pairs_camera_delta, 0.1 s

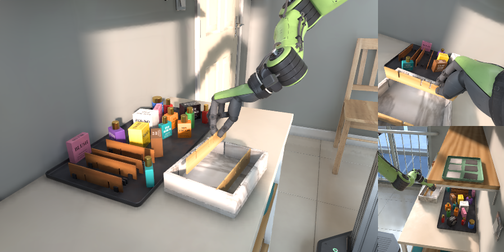R 73 13 701, -26 93 27, -81 -36 46, 0, tips 15 39 124, 24 52 126, 6 53 125, -10 43 56. Base. Camera 1189, -1 -91 -41

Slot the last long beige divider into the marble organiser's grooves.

position x=+0 y=+5 z=+3 rotation rx=-0.3 ry=+0.1 rz=-0.5 thumb thumb_x=+2 thumb_y=+11 thumb_z=-4 index index_x=-2 index_y=-6 index_z=-2 middle middle_x=+0 middle_y=-4 middle_z=-2 ring ring_x=+0 ring_y=+0 ring_z=+0 | base forward=+0 left=+0 turn_left=+0.0
